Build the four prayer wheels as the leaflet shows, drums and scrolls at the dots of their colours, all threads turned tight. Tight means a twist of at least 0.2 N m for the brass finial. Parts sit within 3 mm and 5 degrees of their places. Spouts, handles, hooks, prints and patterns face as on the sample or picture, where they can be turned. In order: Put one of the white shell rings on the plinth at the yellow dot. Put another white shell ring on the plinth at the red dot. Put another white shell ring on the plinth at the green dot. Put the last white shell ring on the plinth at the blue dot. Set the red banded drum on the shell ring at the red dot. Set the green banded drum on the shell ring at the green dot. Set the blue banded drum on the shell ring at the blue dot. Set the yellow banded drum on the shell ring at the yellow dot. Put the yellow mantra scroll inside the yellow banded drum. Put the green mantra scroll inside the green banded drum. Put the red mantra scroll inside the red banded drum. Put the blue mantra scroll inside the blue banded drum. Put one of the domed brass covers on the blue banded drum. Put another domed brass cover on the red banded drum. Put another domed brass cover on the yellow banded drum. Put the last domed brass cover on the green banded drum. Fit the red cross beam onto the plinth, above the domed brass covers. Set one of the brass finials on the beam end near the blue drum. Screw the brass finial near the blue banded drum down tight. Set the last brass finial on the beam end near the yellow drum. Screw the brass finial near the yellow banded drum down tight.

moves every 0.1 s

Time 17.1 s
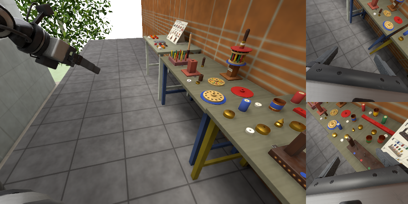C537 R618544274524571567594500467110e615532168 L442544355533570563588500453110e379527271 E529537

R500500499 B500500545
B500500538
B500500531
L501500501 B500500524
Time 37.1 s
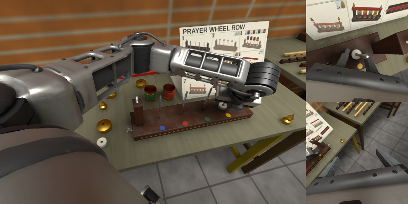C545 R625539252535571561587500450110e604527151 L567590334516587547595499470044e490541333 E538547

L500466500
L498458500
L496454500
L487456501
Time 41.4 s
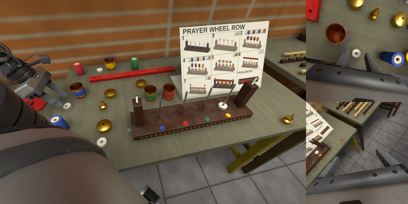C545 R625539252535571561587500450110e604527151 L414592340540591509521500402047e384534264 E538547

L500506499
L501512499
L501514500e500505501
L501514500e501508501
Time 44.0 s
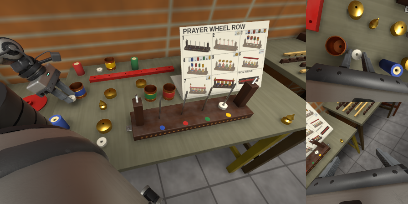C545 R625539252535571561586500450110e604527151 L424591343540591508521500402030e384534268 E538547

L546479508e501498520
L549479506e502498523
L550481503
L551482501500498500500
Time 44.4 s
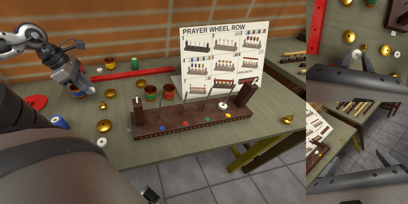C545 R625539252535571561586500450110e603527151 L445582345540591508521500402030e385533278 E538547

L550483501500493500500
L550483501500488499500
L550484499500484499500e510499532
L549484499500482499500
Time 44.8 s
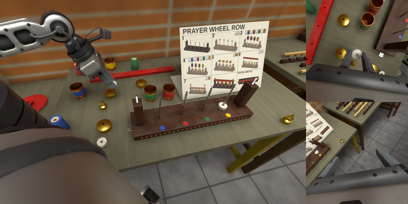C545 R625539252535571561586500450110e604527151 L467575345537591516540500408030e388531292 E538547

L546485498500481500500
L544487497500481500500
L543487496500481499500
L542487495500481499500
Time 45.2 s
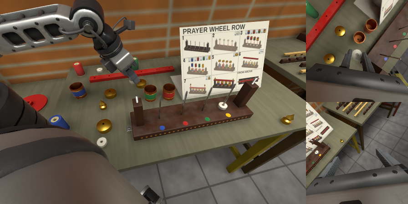C545 R625539252535571561586500450110e604527151 L487569343531591526564500423030e398529310 E538547

L542488494500481500500
L542489493500481500500
L542489492500481499500e554489539
L543489490500482499500e559486534
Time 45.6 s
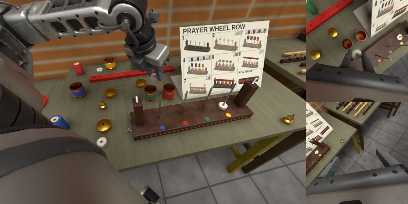C545 R625539252535571561586500450110e604527151 L505564340523591534583500444030e419526329 E538547

L545490486500482500500e567487530
L545491481500482500500
L540494476500485499500
L532497474500489499500
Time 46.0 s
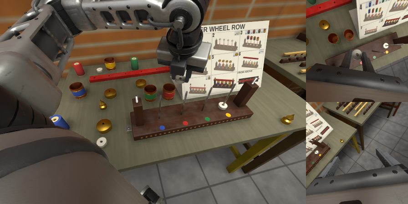C545 R625539252535571561586500450110e604527151 L523561331514591539594500465030e448520340 E538547

L518500478500493499500
L507502485
L501502492
L500501496499500500500
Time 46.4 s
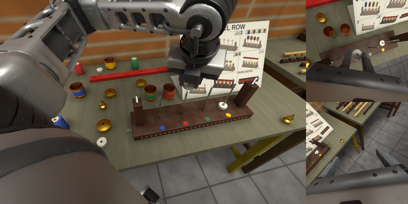C545 R625539252535571561587500450110e604527151 L527561325513591539595500469030e458519340 E538547

L500501498
hold
hold
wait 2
L500503500
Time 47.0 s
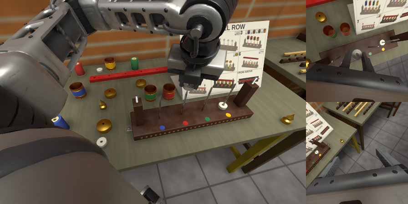C545 R625539252535571561587500450110e604527151 L527561325513591539595500469030e458519340 E538547

L500506499
L500508499
L500509500
L500510500
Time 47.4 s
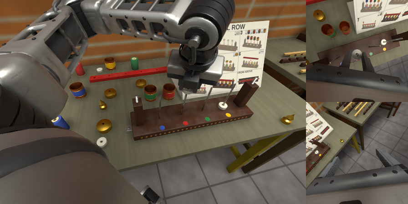C545 R625539252535571561586500450110e604527151 L527565325513591539595500469030e458521340 E538547

L499511500
L499517500
L500525500
L500531500e501511500
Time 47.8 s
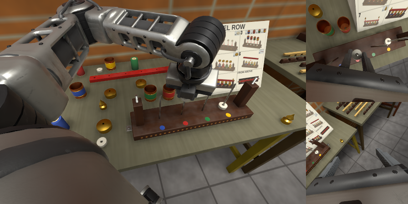C545 R625539252535571561586500450110e604527151 L526574325513591539595500469030e458525341 E538547

L500533500
L500534500
L500533500
L500525500
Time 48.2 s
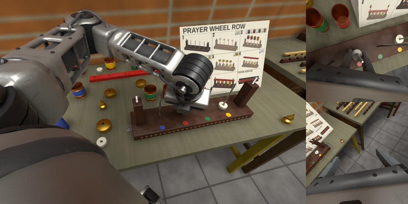C545 R625538252535571561586500450110e604527151 L526588325513591539595500469030e458531341 E538547

L500516500501500500500
L500510500
L500507500
hold
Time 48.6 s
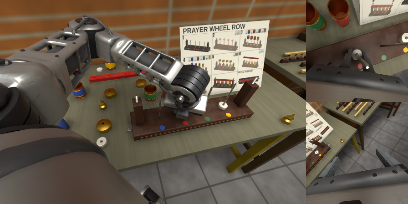C545 R625538252535571561587500450110e604527151 L526593325513591540595500469030e458534341 E538547

hold
L500500500500500500514
hold
hold
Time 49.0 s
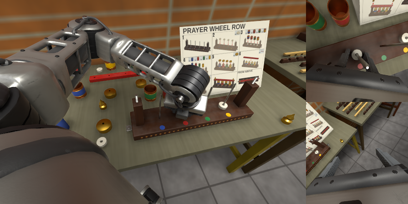C545 R625539252535571561587500450110e604527151 L526593325513591540595500469044e458534341 E538547

hold
L500499500
L500493500
L500484500
L500470502
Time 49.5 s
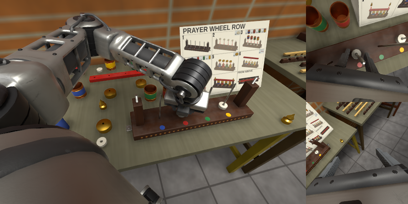C545 R625539252535571561587500450110e604527151 L526588325513591539595500469044e458533341 E538547

L499458506
L496452512e489473499
L491451517499501500500
L484453522
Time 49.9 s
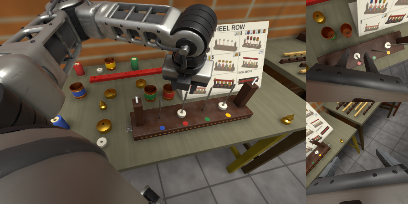C545 R625539252535571561587500450110e603527151 L524567331514591539595499468044e452523340 E538547

L478458527500501500500
L473465531500502501500
L469471533500502501503
L465476535501502500500
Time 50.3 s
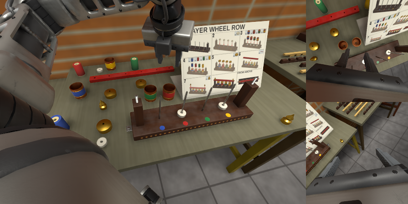C545 R625539252535571561587500450110e603527151 L511552345514591538594500466044e437520337 E538547

L463481536
L462487537500502500500
L461492537500502501504
L459496537500502501500
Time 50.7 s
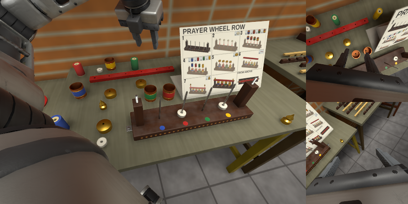C545 R625539252535571561587500450110e603527151 L494547361515591538593500463048e421522330 E538547

L458499536500502500500
L458503535500502500500
L458506535501502500500
L459510534501502501500
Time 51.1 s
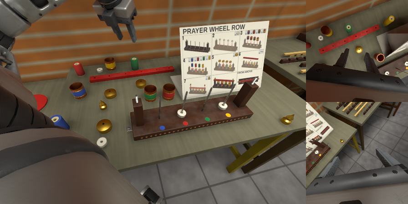C545 R625539252535571561587500450110e603527151 L476549377517591537592499460048e410526323 E538547

L459513533500502501500
L459517532500502500500
L459520530501502500500
L460524528501502500500
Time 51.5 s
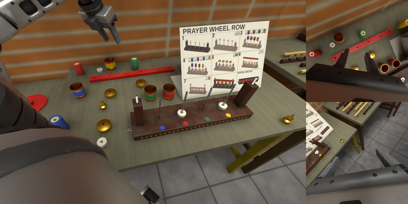C545 R625539252535571561587500450110e604527151 L458557391518591537590500457048e404528318 E538547

L461527527500502500500
L462531525500502501500
L464535522500502501500
L467538518
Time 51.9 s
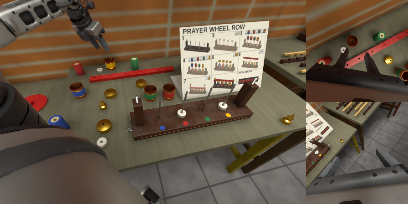C545 R625539252535571561587500450110e604527151 L441571401518592536589500455048e403529316 E538547

L469541515501501500500
L473543510
L478541506500501500500
L486529503
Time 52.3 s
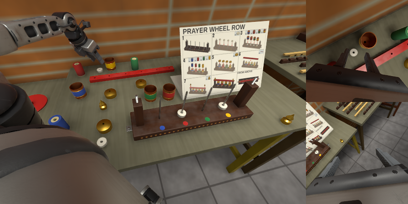C545 R625539252535571561587500450110e604527151 L430589405519592535588500453048e403530316 E538547

L493517501
L498509500
L500504500
hold
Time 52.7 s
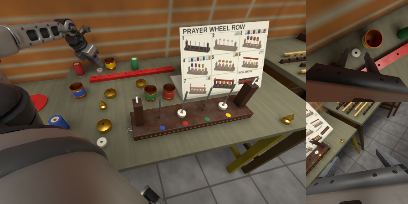C545 R625539252535571561587500450110e604527151 L429592405519591536588500453048e403530316 E538547

L500500500
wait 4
L500506501
L501512502
L501515501
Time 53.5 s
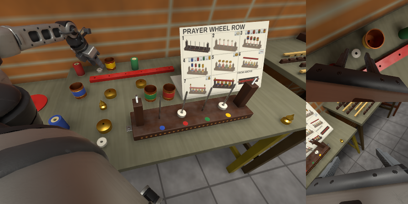C545 R625539252535571561587500450110e604527151 L429595406519591536588500453048e404531317 E538547

L500514501
L500512500
L500508500
L499504500
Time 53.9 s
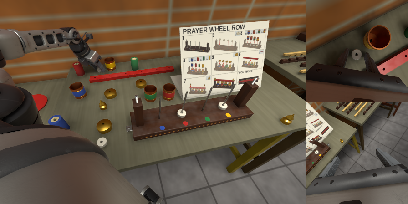C545 R625539252535571561587500450110e604527151 L430600406519591536588500453048e405531318 E538547

hold
hold
L501500500500500500494
hold
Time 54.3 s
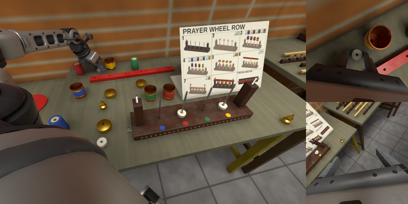C545 R625539252535571561587500450110e604527151 L430600406519591536588500453042e405531318 E538547

L500500500500500500494
hold
L500500500500500500494
hold
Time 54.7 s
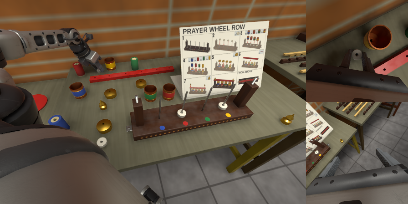C545 R625539252535571561587500450110e604527151 L430600406519591536588500453030e405531318 E538547

L500500500500500500494
hold
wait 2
L500494500500500500494
L501487499
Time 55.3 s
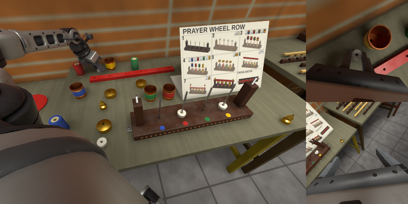C545 R625539252535571561587500450110e604527151 L430600406519591536588500453029e405531318 E538547

L507481495
L516479490
L526478483500499500500
L536478477
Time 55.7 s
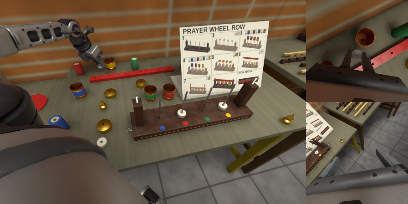C545 R625539252535571561586500450110e604527151 L436591402519591536589500454029e402530315 E538547

L540480474500499500500
L541482474500498500500
L542483474
L542484473500498499500
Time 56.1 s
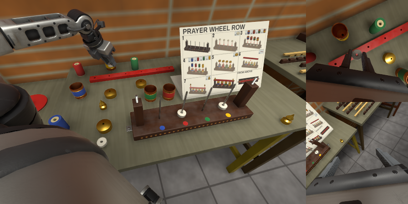C545 R625539252535571561586500450110e604527151 L454582390518591537590501456029e400529313 E538547

L543485473500498499500
L543486473499498500500
L542487473499498500500
L542487473500497500500
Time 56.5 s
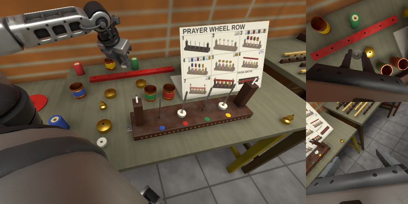C545 R625539252535571561586500450110e604527151 L473576378517591537591500459029e404529317 E538547

L543487473
Re500501500 L543487473500498500500e524500521
L543488472499497500500
L543488473
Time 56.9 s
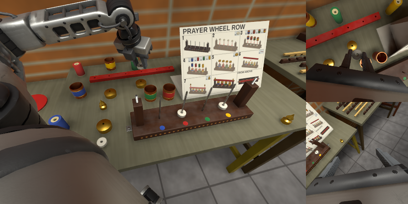C545 R625539252535571561586500450110e604527151 L491570366515591538593501462029e414530326 E538547

L543490473500498499500
L543490472500497499500
L543490472
L543490472500498500500e547493517
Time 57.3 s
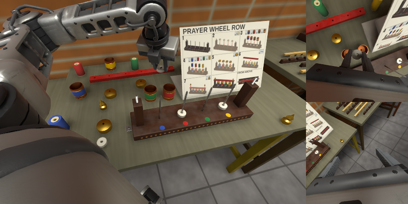C545 R625539252535571561586500450110e604527151 L510566353514591538594500465029e432529336 E538547

L543491472500498500500e551491514
L544492472499498500500
L544494472
L543494473500499499500
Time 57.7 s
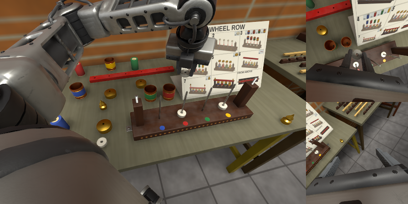C545 R625539252535571561586500450110e604527151 L530562341513592538595500468029e455526341 E538547

L541497474e547483497
L536499477500499500500e540483495
L525500484
L514502490
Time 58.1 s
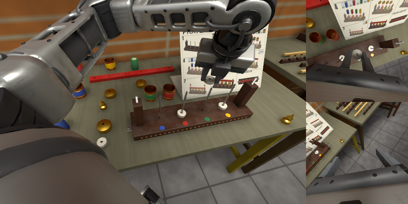C545 R625539252535571561586500450110e603527151 L545561331512591539595500470029e473521339 E538547

L507502495
L503501498
L501501500
hold
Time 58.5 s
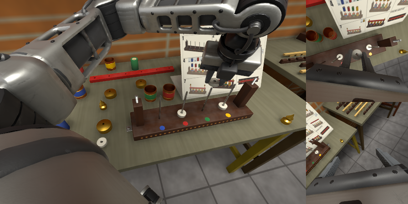C545 R625539252535571561587500450110e604527151 L547562330512591539595500470029e475522339 E538547

hold
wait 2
L500503499
L500506498
L500508498
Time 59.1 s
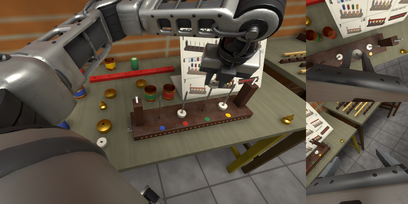C545 R625539252535571561587500450110e604527151 L547564329512591539595500470029e475522339 E538547

L500509500
L500509500
L500511500
L500518500
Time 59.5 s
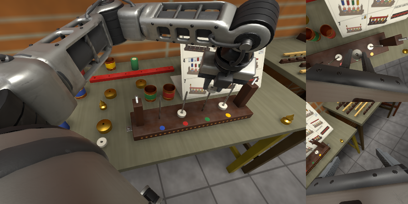C545 R625539252535571561586500450110e604527151 L547569329512591539595500470029e475525339 E538547

L500526500
L500531500
L500533500
L500534500
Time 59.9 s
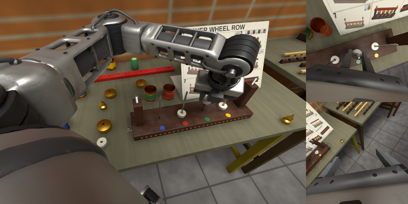C545 R625539252535571561587500450110e604527151 L547582329512591539595500469029e475531339 E538547

L500532500
L500524500
L500516500
L500511500
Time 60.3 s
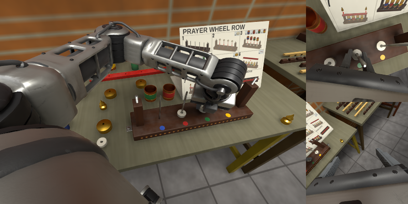C545 R625539252535571561587500450110e604527151 L547592329512591539595500470029e475537339 E538547

L500507500
L500503500
hold
hold
L500501500500500500515
